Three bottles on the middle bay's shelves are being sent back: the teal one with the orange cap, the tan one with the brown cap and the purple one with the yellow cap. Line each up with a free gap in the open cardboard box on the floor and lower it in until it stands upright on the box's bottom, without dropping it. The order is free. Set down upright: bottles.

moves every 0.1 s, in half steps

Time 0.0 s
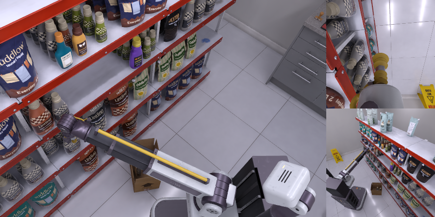C556 R423816406499600508583505444040e447773394

hold
R509494506502496501500
R520484518506490502500
R538470530510484503500
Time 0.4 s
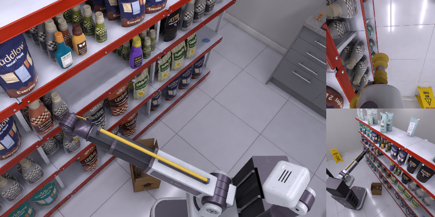C556 R426813408498599510585507448040e449772395

R553458543513476505500
R565450552515472506500
R572444558517468505500
R572442558519468505500
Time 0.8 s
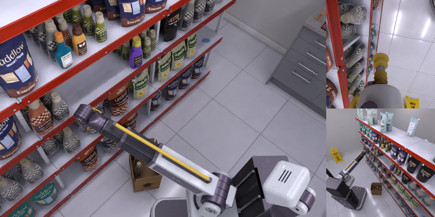C556 R440803419491598520594515469040e464765400

R572442558519468507500
R574444558519468507500
R573444560519466505500
R574444558519466505500
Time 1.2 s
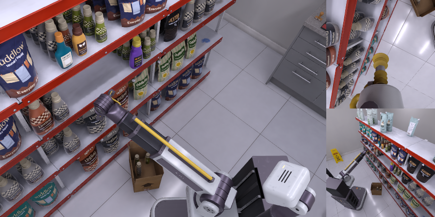C556 R455791431480593530597522495040e483756405

R572444558519468505500
R572444558519468507500
R571442560519468507500
R570444557519468505500
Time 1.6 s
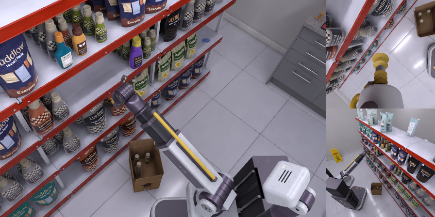C556 R471779444468588536594526520040e501749412

R563450551517470505500
R553460543514476504500
R540470531510484503500
R522482518506490502500
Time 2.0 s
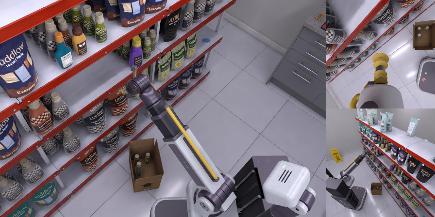C556 R481771452460584538589526537040e515744419

R509492506504496501500
hold
R498500499
hold
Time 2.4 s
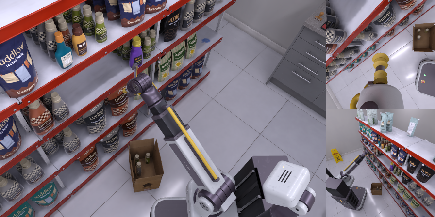C556 R481770452460583538589526538040e516743419

R498498501
R491490504505500505500
R480478507512500511500
R468466510518500519500
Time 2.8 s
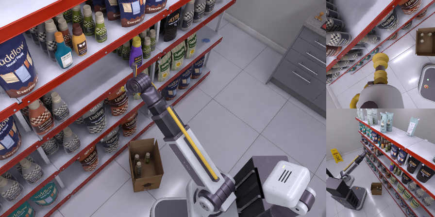C556 R478767453455579543587528540040e516743419

R459456514521498524500
R455448515524498527500
R452444517526498527500
R450444516528500528500
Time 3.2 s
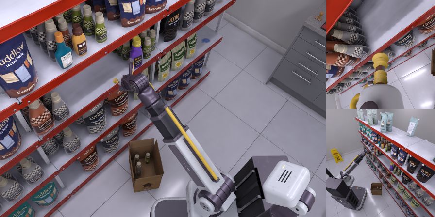C556 R469756456441560554581537546040e513741417

R452444519528500528500
R452446517527498530500
R452446517527498530500
R450446516528500528500
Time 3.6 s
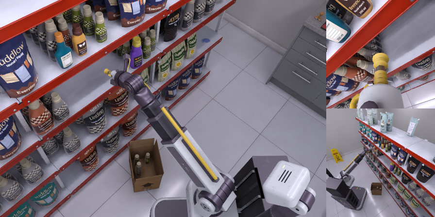C556 R459745460431535563572542555040e509741416

R452446519526500527500
R454448517526498527500
R461454515523498524500
R469466508518500519500
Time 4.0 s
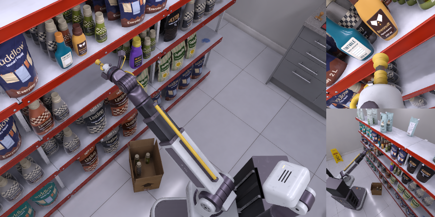C556 R450735463427511567564545563040e503742418

R478476507512500511500
R491488504507500506500
hold
hold
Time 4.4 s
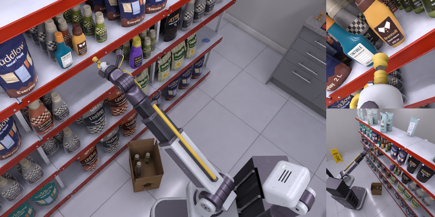C556 R448732464426505567562544565040e500742418

R500500500
hold
R493496511
R483488525500502500500
R468478545500504500500
R455470563500504500460
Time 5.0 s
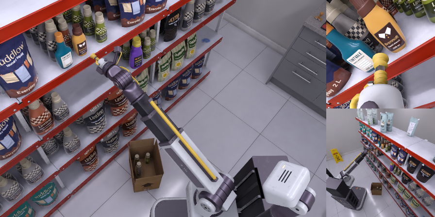C556 R444730469427505568563544564040e496740423

R449472569500504500500
R448480565500504500500
R456488549
R469496533
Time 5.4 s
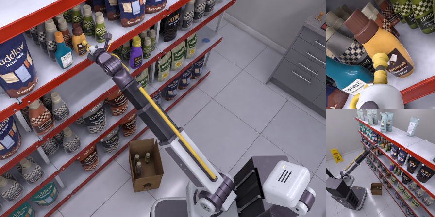C556 R434725482429505570565544562000e485735434

R482500520
R488500513
R492498508
R495500505
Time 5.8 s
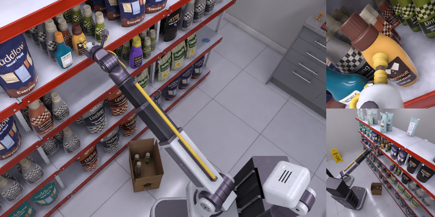C556 R431725485429505570565544562000e482734437

hold
hold
R506488493501500502500
R516478486
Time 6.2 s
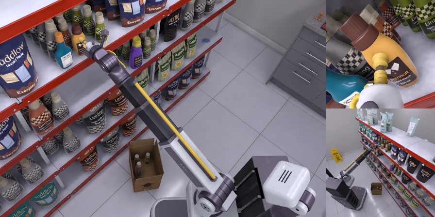C556 R431725485429505570564545562000e482734437

R536478466503500503500
R552488450
R567496433
R578498423
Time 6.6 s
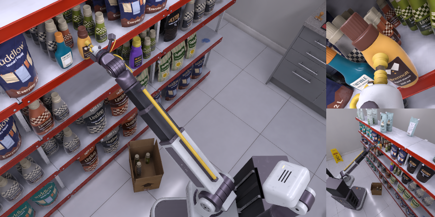C556 R441722475429503570564544563000e492733428

R576506423
R564518430500502500500
R537544445500506500500
R517568459500510500500
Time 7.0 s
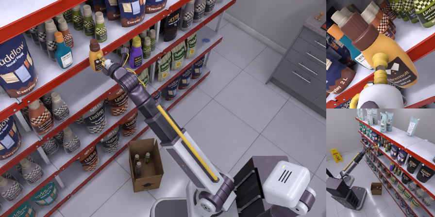C556 R454726461430503572565544561000e504738414

R500584469500510500500
R492588473500510500500
R491574479500510500500
R493550486500508500500
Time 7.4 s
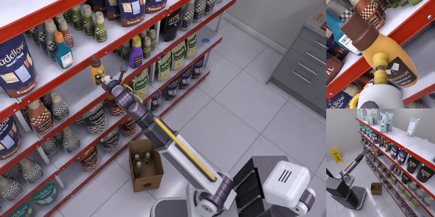C556 R453744455436503577570544556000e503753406

R498524493
hold
hold
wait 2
R500500500
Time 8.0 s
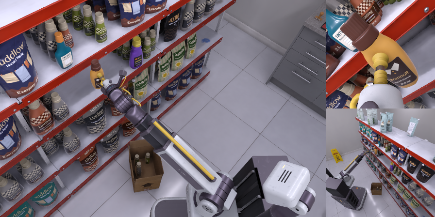C556 R453747454437504578571545555000e502756405

R500506500
R500514500e500516500
R500524500e502524501
R500532500e502532501
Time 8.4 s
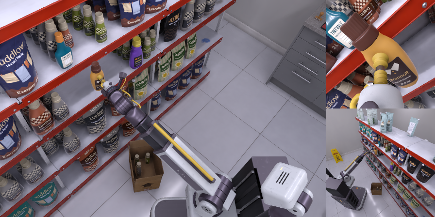C556 R453751454437504578571544555000e502759405

R500540500e500542500
R499550502e500550500
R500558500e500558500
R500558500e502558501
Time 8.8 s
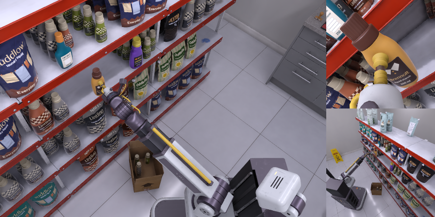C556 R453762454437504578571545555000e502770405

R500552500e502554501
R500548500e500548500
R502542501e502542499
R500540500e500542500
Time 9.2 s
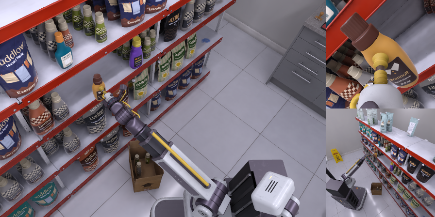C556 R453772454437504578571545555000e502780405

R500542500e500544500
R500544500e500546500
R502548501e500550500
R500548500e500548500
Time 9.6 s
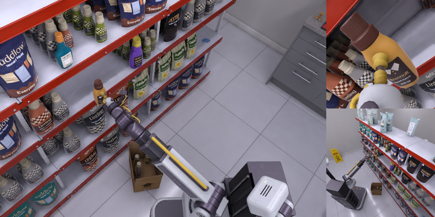C556 R453782454437504578571545555000e502790405

R500538500e500540500
R500536500e500538500
R500542500e500544500
R500548500e500548500
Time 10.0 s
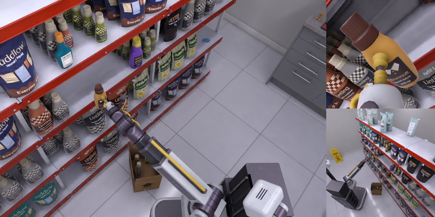C556 R453791454437504578571545555000e502799405

R500538500e500540500
R500538500e500540500
R500542500e500544500
R500542500e500544500
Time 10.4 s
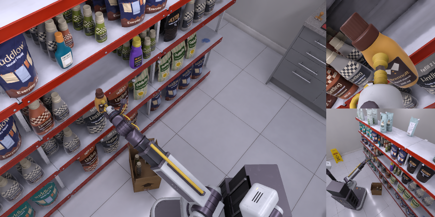C556 R453800454437504578571545555000e502808405

R500534500e500538500
R500526500e501528502
R502516501
hold
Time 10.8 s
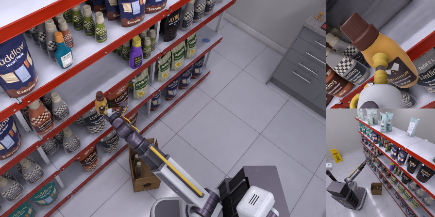C556 R453804454437504578571544555000e502814405

R500502500
hold
hold
hold
R500504500
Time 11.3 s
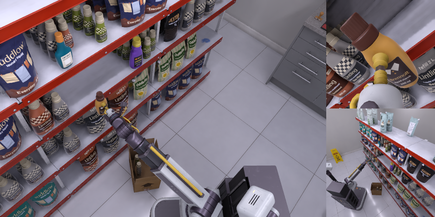C556 R453804454437504578571545555000e502814405

R500510500e502510501
R500520500e502520501
R502530501e500532500
R500538500e500540500
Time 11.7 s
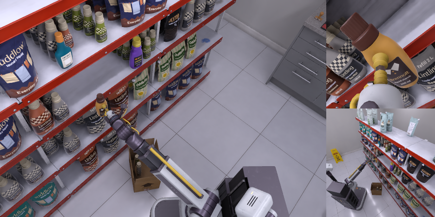C556 R453810454437504578571545555000e502818405

R500548500e500548500
R500552500e500552500
R502546501e502548501
R500544500e500546500
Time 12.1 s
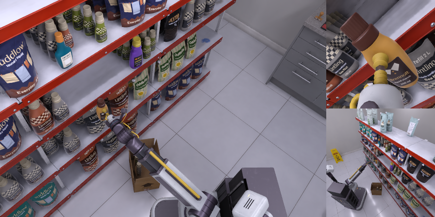C556 R453820454437503578571545555000e502828405

R500544500e500544500
R500540500e500542500
R500538500e500540500
R500544500e500546500
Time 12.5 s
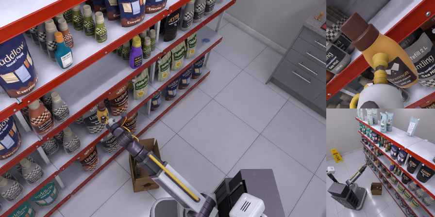C556 R453829454437504578571545555000e502837405

R500546500e501546498
R500544500e500546500
R500546500e500548500
R500546500e500548500
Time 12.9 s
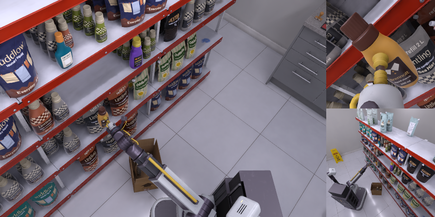C556 R453839454437504578571545555000e502847405

R500544500e500546500
R500546500e500548500
R500546500e500548500
R500546500e500548500
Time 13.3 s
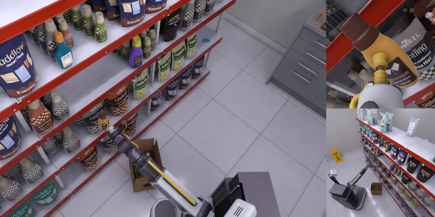C556 R453849454437503578571545555000e502857405

R500546500e500548500
R500548500e500550500
R500544500e500546500
R502538501e500542500
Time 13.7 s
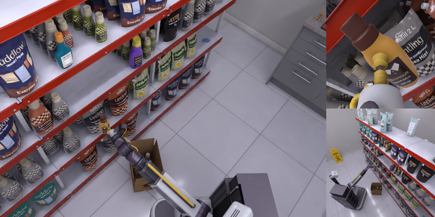C556 R453859454437504578571545555000e502867405

R502530501e502532501
R500520500
hold
hold
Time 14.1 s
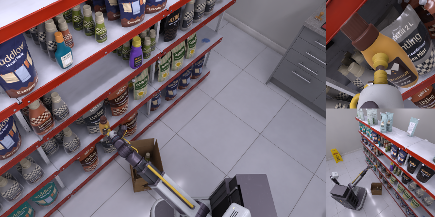C556 R453862454437504578571545555000e502871405

hold
hold
R499516496502502501500
R496532493502504501500
R490552489500508500500
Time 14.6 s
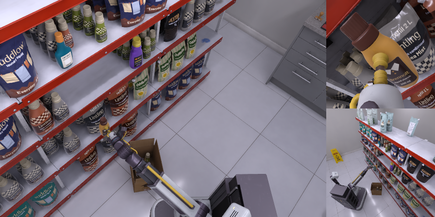C556 R452865453438503579571544554000e501874404

R488574484500512500500
R483592477500514500500
R483604477500516500500
R481608477500516500500
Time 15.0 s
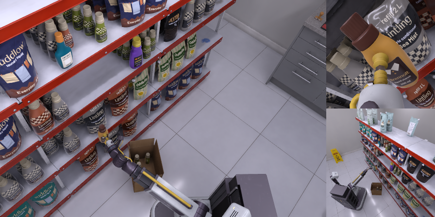C556 R449883449446503584576544547000e496889398

R482610475500516500500
R482608475500518500500
R482608475500518500500
R481606477500516500500
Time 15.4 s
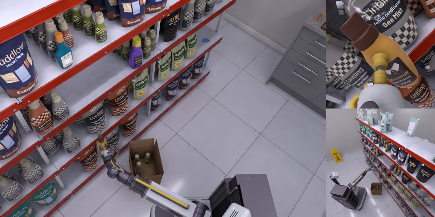C556 R445906444457503590582544537000e489908391

R481608477500516500500
R481608477500516500500
R481608477500518500500
R482606475500518500500
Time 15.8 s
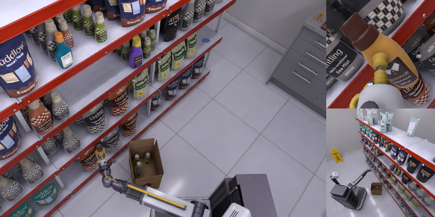C556 R441929439468502595585544528000e480927385

R482608475500516500500
R483606477500516500500
R481610477500518500500
R479608476500518500500
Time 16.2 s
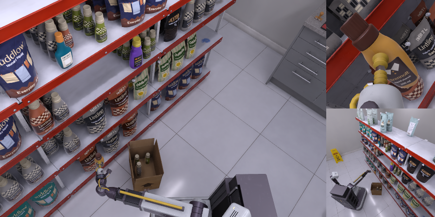C556 R438952434480502598588544517000e471946380

R479608476500516500500
R481606477500516500500
R481608477500516500500
R482608475500518500500
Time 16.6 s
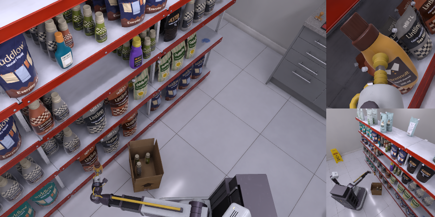C556 R433975429492502600589544507000e461966376

R483606477500518500500
R481608477500516500500
R481608477500516500500
R481606477500518500500
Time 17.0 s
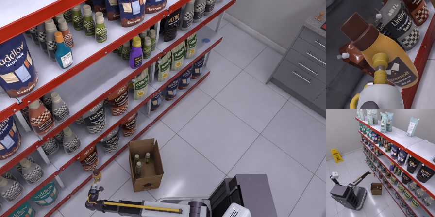C556 R430998424504501600590544496000e450987372

R482606475500518500500
R482608475500518500500
R481608477500516500500
R481608477500516500500
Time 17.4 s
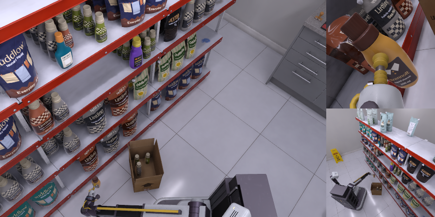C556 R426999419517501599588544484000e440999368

R481608477500516500500
R483608479500516500500
R486610482500514500500
R488610484500510500500
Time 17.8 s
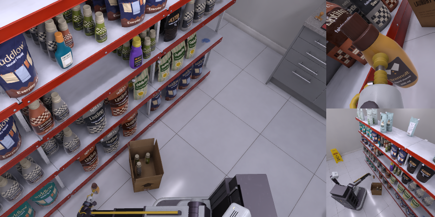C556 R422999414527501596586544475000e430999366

R491610487500508500500
R494604492500506500500
R497596495
R499574498
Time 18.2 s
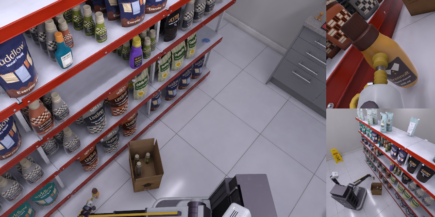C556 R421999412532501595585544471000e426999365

R498550499
R500532500
R500524500
R500514500500502500500
